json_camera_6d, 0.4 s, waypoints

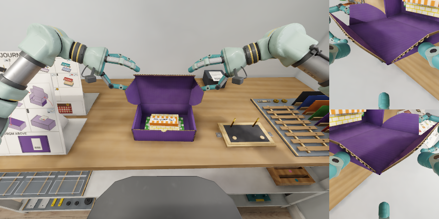R 123 -130 480, -83 22 51, -41 -86 -29, 100, tips 0 -58 146, 50 29 147, -50 29 147. L -125 -133 484, 84 25 48, -43 85 31, 100, tips 0 58 146, 50 -29 146, -50 -29 146. Base. Head 0 43. Camera 473, 0 -73 -68
{"right": {"position": [0.123, -0.130, 0.480], "rotation": [-0.378, 0.455, -0.806, -0.413, -0.862, -0.293], "gripper": 0.100, "thumb": [0.000, -0.058, 0.146], "index": [0.050, 0.029, 0.147], "middle": [-0.050, 0.029, 0.147]}, "left": {"position": [-0.125, -0.133, 0.484], "rotation": [0.336, 0.464, -0.820, -0.427, 0.851, 0.306], "gripper": 0.100, "thumb": [0.000, 0.058, 0.146], "index": [0.050, -0.029, 0.146], "middle": [-0.050, -0.029, 0.146]}, "base": [0.000, 0.000, 0.000], "head": [-0.001, 0.743]}

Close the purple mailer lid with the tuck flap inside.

{"right": {"position": [0.098, -0.112, 0.483], "rotation": [-0.373, 0.486, -0.791, -0.423, -0.847, -0.322], "gripper": 0.100, "thumb": [0.000, -0.058, 0.146], "index": [0.049, 0.029, 0.147], "middle": [-0.050, 0.029, 0.147]}, "left": {"position": [-0.100, -0.116, 0.487], "rotation": [0.339, 0.489, -0.804, -0.432, 0.840, 0.328], "gripper": 0.100, "thumb": [0.000, 0.057, 0.147], "index": [0.050, -0.029, 0.146], "middle": [-0.050, -0.029, 0.146]}, "base": [0.000, 0.000, 0.000], "head": [0.000, 0.743]}
